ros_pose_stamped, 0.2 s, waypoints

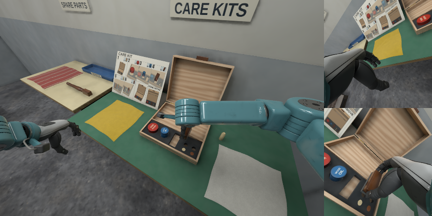R 488 -111 912, 0 -1 -100, 86 -51 0, 69, tips 16 4 125, 23 88 125, 6 88 125. L 409 350 934, 0 0 -100, -100 0 0, 61, tips 15 -9 124, 24 -85 125, 6 -85 125. Base. Head 0 43. Camera 165 0 1335, 74 0 -68, 0 -100 0
right_pose: {position: {x: 0.4882, y: -0.1107, z: 0.9116}, orientation: {x: 0.870, y: 0.493, z: -0.002, w: 0.002}}
right_gripper: {position: 0.0694}
right_thumb: {thumb_x: 0.0155, thumb_y: 0.0036, thumb_z: 0.1246}
right_index: {index_x: 0.0235, index_y: 0.0878, index_z: 0.1254}
right_middle: {middle_x: 0.0062, middle_y: 0.0881, middle_z: 0.1250}
left_pose: {position: {x: 0.4089, y: 0.3501, z: 0.9338}, orientation: {x: 0.708, y: -0.706, z: -0.001, w: 0.001}}
left_gripper: {position: 0.0613}
left_thumb: {thumb_x: 0.0153, thumb_y: -0.0088, thumb_z: 0.1244}
left_index: {index_x: 0.0238, index_y: -0.0849, index_z: 0.1253}
left_middle: {middle_x: 0.0062, middle_y: -0.0853, middle_z: 0.1253}
base: {forward: 0.0000, left: 0.0000, turn_left: 0.000}
head: {pan: -0.002, tilt: 0.744}

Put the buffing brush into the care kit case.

right_pose: {position: {x: 0.4873, y: -0.0785, z: 0.9026}, orientation: {x: 0.867, y: 0.499, z: 0.001, w: -0.003}}
right_gripper: {position: 0.0548}
right_thumb: {thumb_x: 0.0163, thumb_y: 0.0283, thumb_z: 0.1227}
right_index: {index_x: 0.0227, index_y: 0.0755, index_z: 0.1245}
right_middle: {middle_x: 0.0061, middle_y: 0.0759, middle_z: 0.1233}
left_pose: {position: {x: 0.4086, y: 0.3501, z: 0.9340}, orientation: {x: 0.708, y: -0.707, z: 0.000, w: 0.001}}
left_gripper: {position: 0.0617}
left_thumb: {thumb_x: 0.0154, thumb_y: -0.0085, thumb_z: 0.1244}
left_index: {index_x: 0.0237, index_y: -0.0851, index_z: 0.1253}
left_middle: {middle_x: 0.0070, middle_y: -0.0856, middle_z: 0.1253}
head: {pan: -0.003, tilt: 0.743}
